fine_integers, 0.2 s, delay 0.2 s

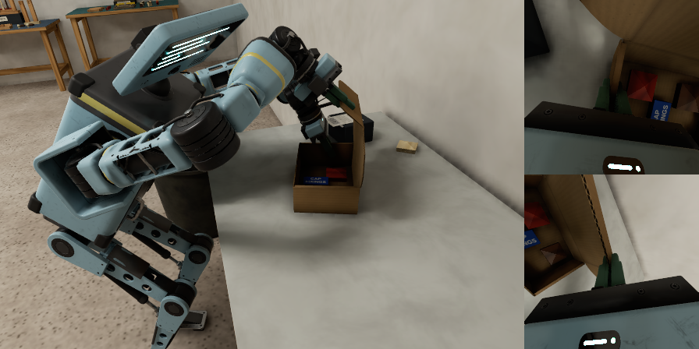R 650 -56 1063, 74 0 -67, 67 0 74, 2. L 617 117 850, 46 0 -89, -1 -100 0, 9. Base. Camera 597 -923 1396, -16 84 -51, 99 15 -7
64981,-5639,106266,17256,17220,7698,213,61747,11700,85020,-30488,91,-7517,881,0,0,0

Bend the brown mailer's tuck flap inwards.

64305,-5676,104994,15116,15081,9811,0,61724,11704,85055,-30483,189,-7529,0,-1,3,-3
